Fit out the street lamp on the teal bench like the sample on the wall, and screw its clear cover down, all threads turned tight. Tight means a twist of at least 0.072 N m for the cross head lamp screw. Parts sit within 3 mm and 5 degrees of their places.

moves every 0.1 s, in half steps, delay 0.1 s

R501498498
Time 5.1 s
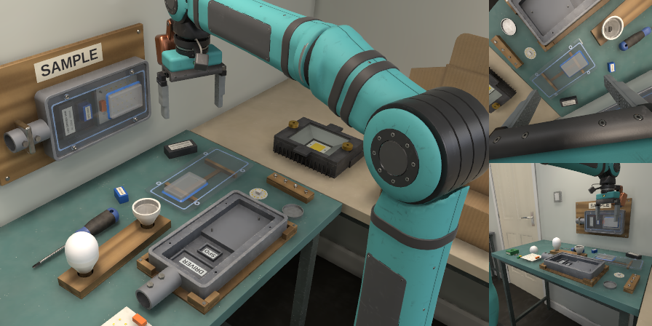C533 R480631497500600500413500451110

E498506
E494518
E491527
E492523
hold
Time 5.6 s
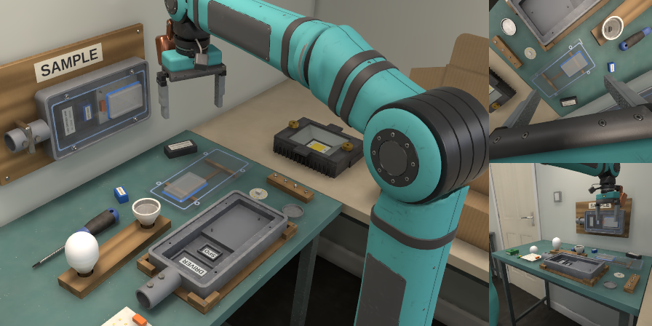C533 R480631497500600500413500451110

hold
hold
hold
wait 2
R502500508498512499460
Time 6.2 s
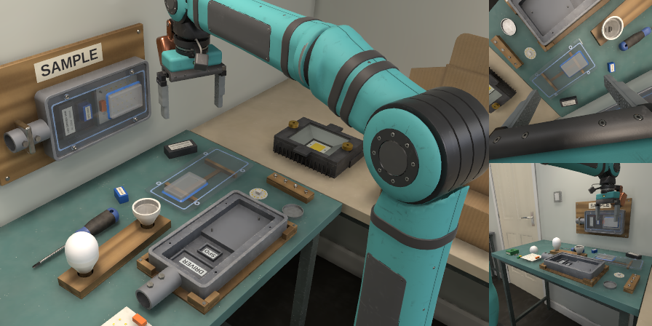C533 R480631497500600500413500451110

R500506521497526498460
R497524546492554498460
R494548569488580496480
R492574592484602498500
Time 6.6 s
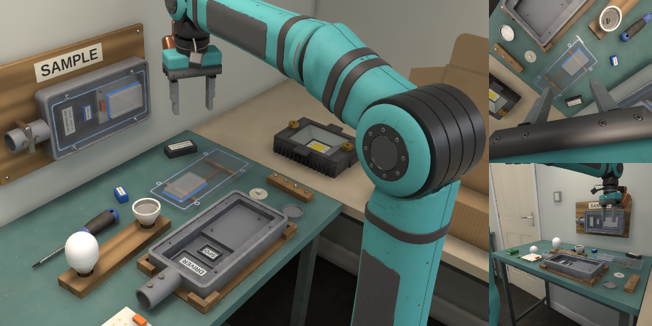C533 R479634502501600496404500472060

R489592603482614499500
R485604611479622503500
R480608616480624504500
R472610623481624510500
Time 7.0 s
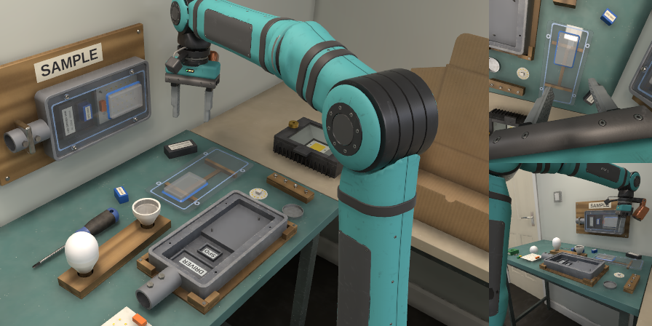C533 R477647517496599487404500527060

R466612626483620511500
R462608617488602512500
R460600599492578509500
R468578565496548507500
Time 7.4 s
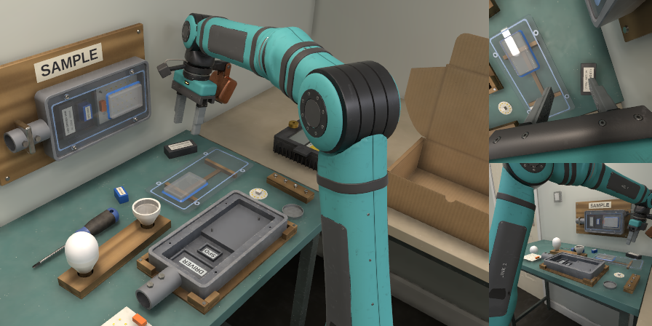C533 R471667538481597486442500581060

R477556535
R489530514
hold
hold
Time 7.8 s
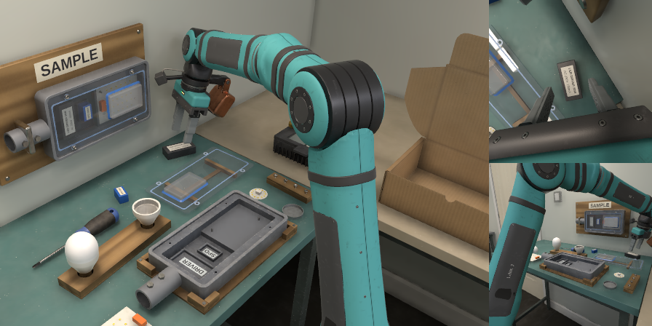C533 R468674543477596487450500587060

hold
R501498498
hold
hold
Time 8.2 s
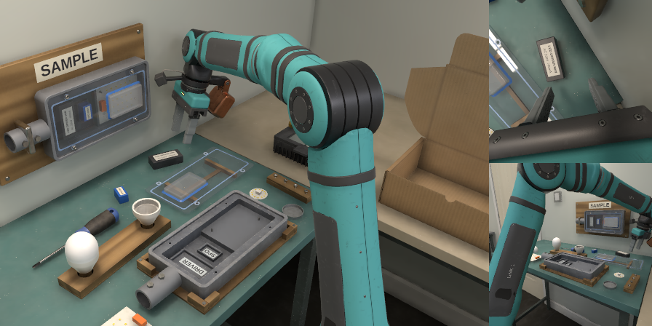C533 R468674543477597487450500587060

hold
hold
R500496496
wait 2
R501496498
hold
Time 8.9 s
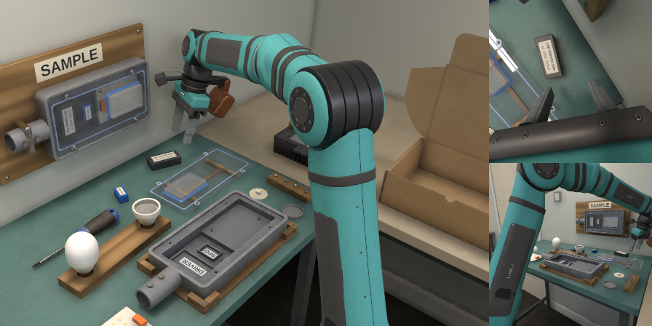C533 R468674543477597487450500587060

hold
R497498485497500505490
R492500470494500510500
R487502454489500519500
R486506444487500523500
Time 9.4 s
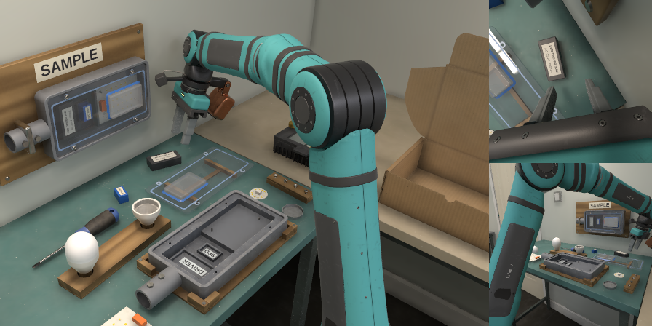C533 R467674540474596485450500587050

R488510449488500521500
R491514460491498516500
R495522476
R498530487
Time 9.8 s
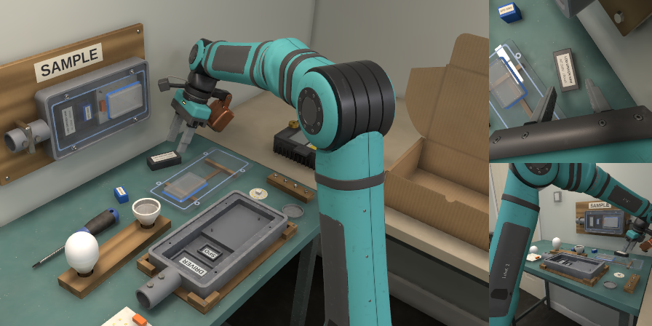C533 R465677533464591479450500586050

R499530495
R499530497
R501520498
hold
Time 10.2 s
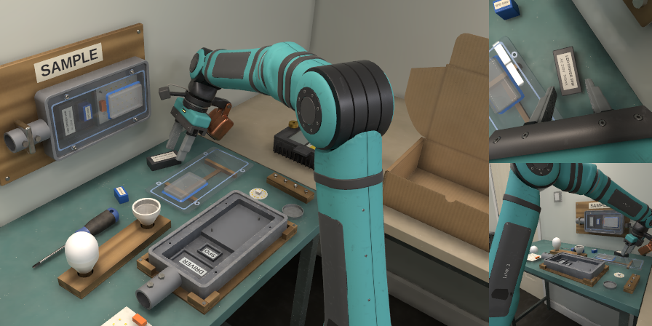C533 R465682532464591479449500586050

hold
hold
R501498498500500500460
R501498498500500500460
R501498498500500500460
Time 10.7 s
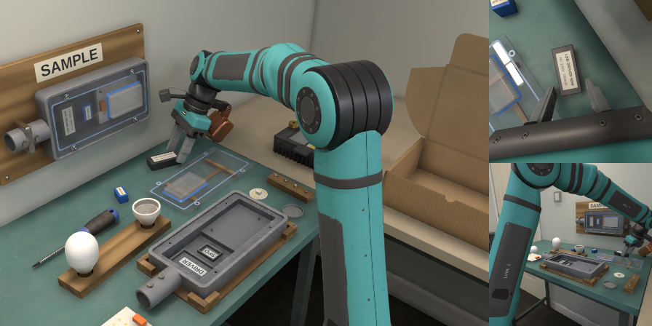C533 R465682532464591479449500586042

R501498498500500500490
R501496498500500500490
R498490499500500500490
R502484501
R511478516500492500500
R525478536500484500500
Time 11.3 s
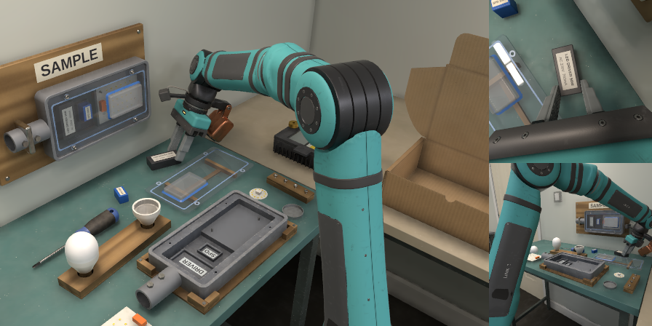C533 R465681532464591479449500586035

R542482562500472500500
R556488580499462502500
R564496590499456502500
R565502590500456500500
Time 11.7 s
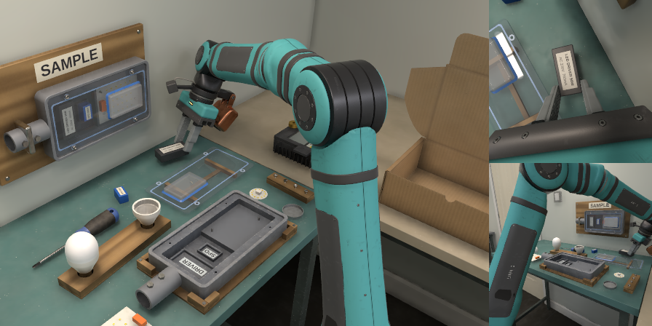C533 R472679542467591473437500578035

R553508576500464500500
R540512556500474500500
R524514532500484500500
R513514515
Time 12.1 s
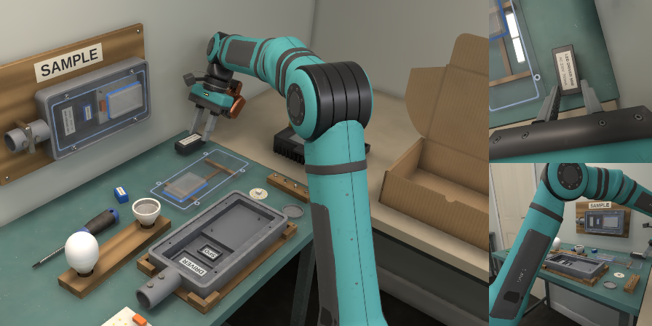C533 R480681554473591467423500564035

hold
hold
R499500498
hold
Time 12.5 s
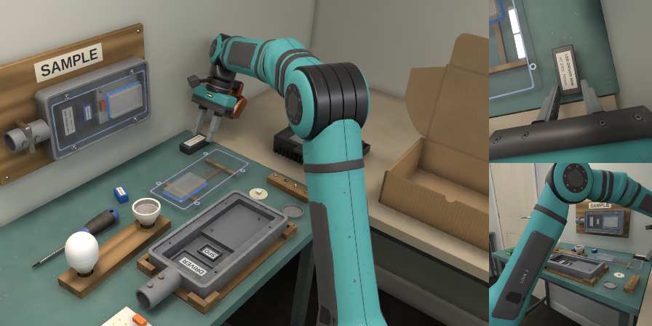C533 R481682555474591467422500562035

hold
R499500498500500500515
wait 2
R500496497
R498496494503500498500
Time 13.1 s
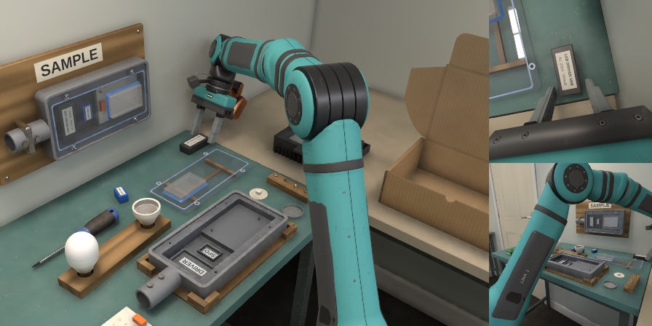C533 R481683556474591467422500562050

R495498491509500493500
R492498486519500485500
R488500482530500476500
R485500478536500471500
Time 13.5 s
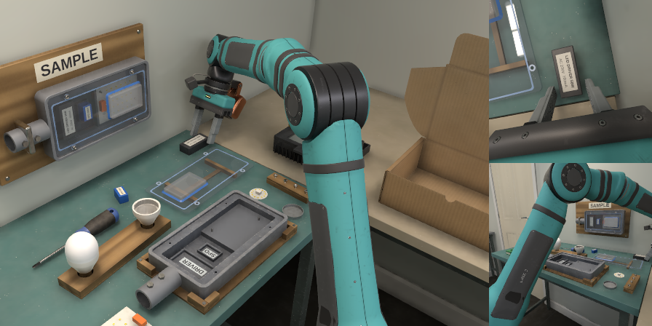C533 R480683555477593470422500562050

R483500475541502468500
R483500478539502472500
R485500481534500475500
R489500486525500483500
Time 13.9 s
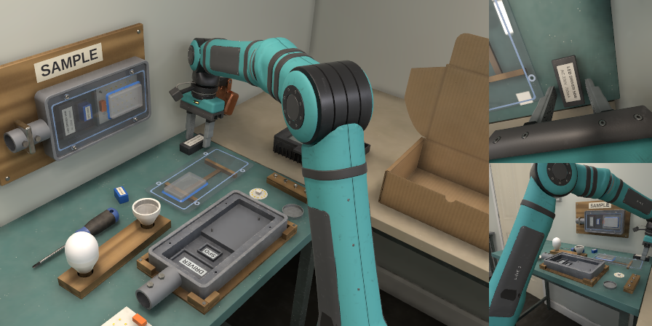C533 R478684551494599492422500563050

hold
hold
hold
R502496499
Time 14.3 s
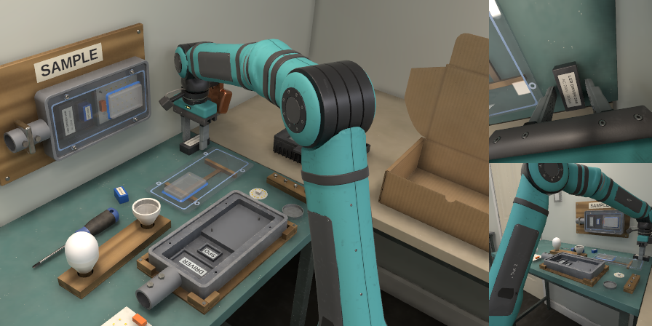C533 R476684550500600500422500563050

hold
hold
R502498499500500500460
R502498499500500500460
R500498497500500500460
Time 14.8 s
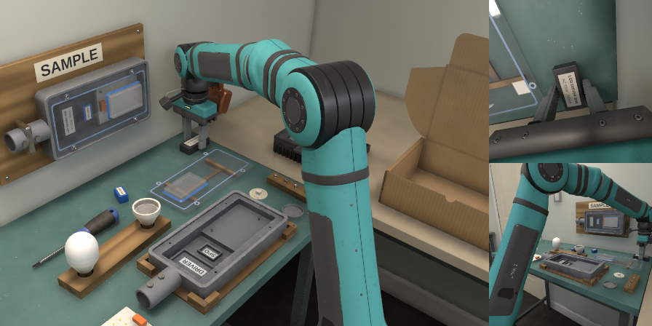C533 R477684550500600500422500563035

R500498497500500500490
R502492496500500500490
R503480495500500500490
R511458478500496500500
R518430452500490500500
R524406414500478500500
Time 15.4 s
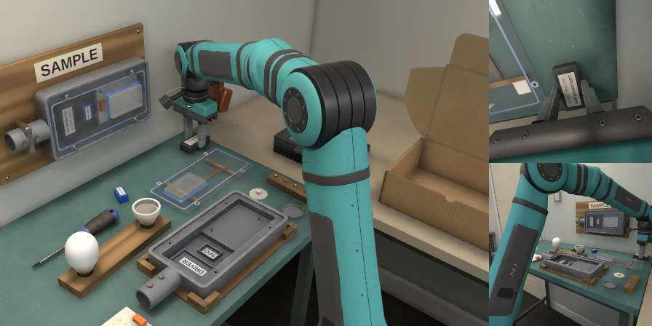C533 R477681548500600500422500562035

R525394379500466500500
R522402355500454500500
R519424341500448500500
R515452337499444498500
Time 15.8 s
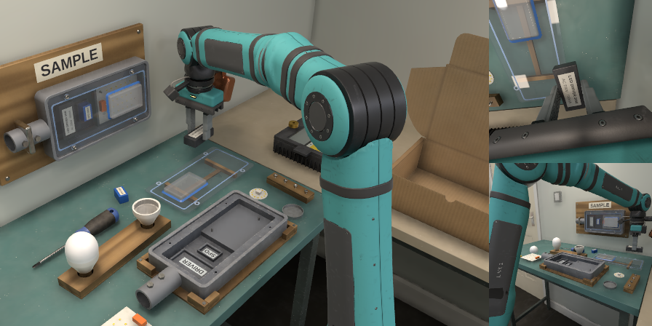C533 R481666530500600500411500547035

R514474336499442498500
R511488335499440498500
R509494334500438500500
R508496333498436500500
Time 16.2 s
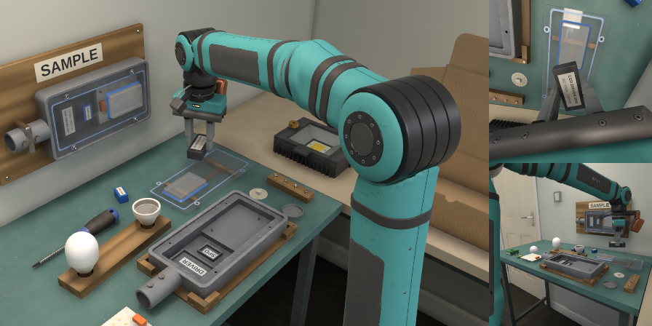C533 R483661505501600501401501516035

R508498334498434500500
R508498334498432500500
R507498334500430502500
R505498335500428502500
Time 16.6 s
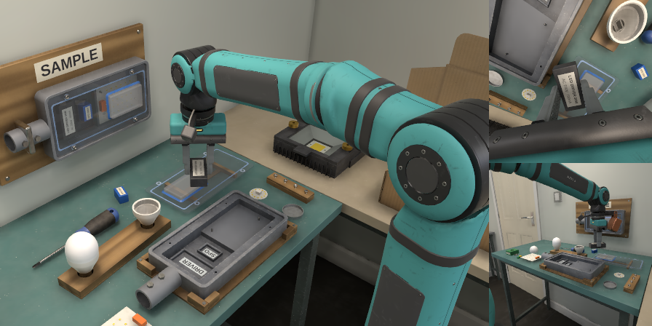C533 R484661482501600501401501485035

R505498334500424502500
R504500340498424499500
R504504344498424499500
R502518367497434501500
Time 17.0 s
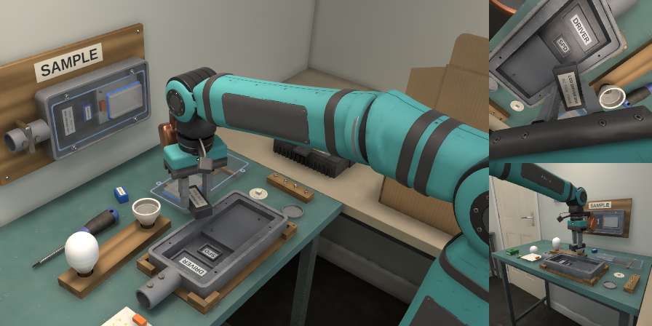C533 R484661453500600501418501443035

R503538398497450500500
R501552435497468500500
R500550465
R500538484500492500500
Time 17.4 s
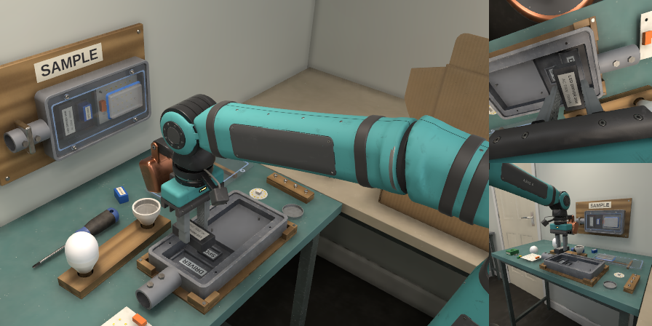C533 R485667438500600500436500423035

hold
hold
hold
hold
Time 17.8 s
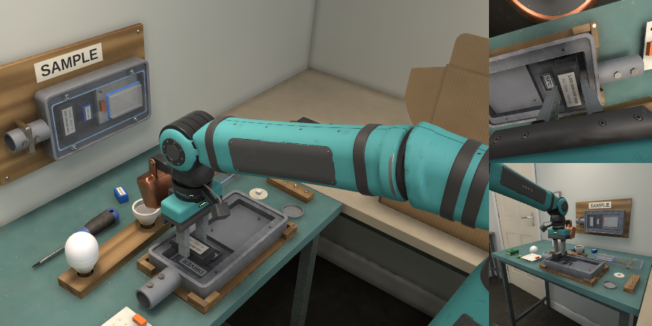C533 R485671436500600500438500422035

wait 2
R502502499
R502508499
R502520499
R502530499
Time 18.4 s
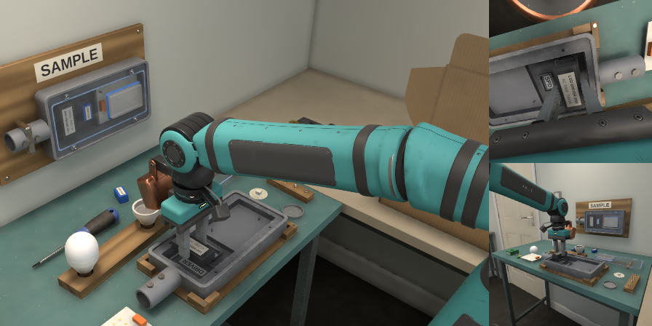C533 R485673436500600500438500422035

R502534499
R500534497
R500530497
R502524499
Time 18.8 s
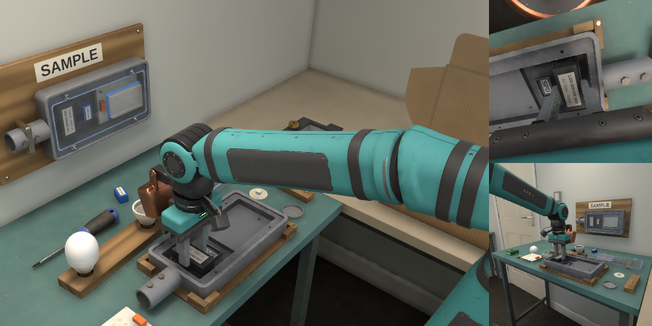C533 R485678436500600500438500422035

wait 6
R502500499
hold
hold
R502500499500500500510
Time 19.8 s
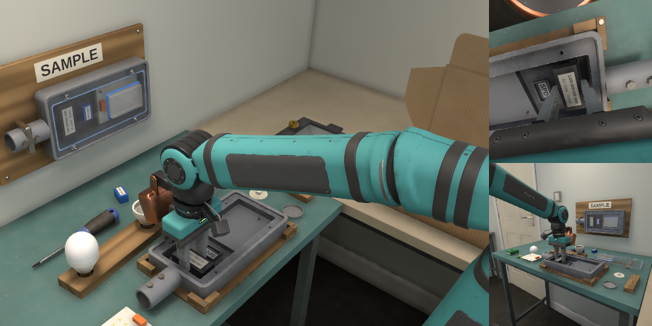C533 R485680436500600500438500422035

hold
hold
hold
hold
hold
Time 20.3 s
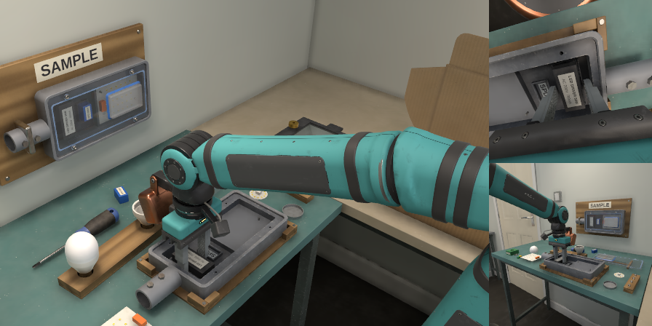C533 R485680436500600500438500422045

R502486499
R502468499
R502438499
R498412501500502500500
R489404512498516501500
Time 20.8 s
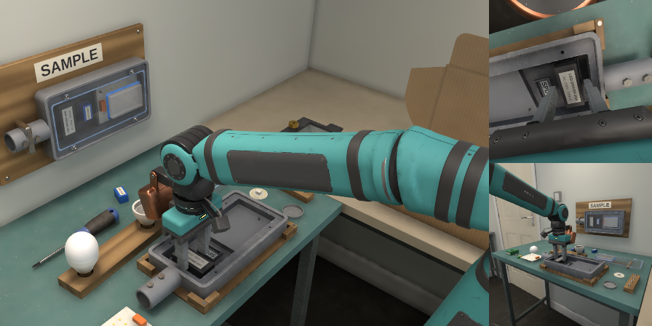C533 R485677436500600500438500422045

R474412531497534502500
R447438562497566505500
R422462593495596507500
R403482614496620510500
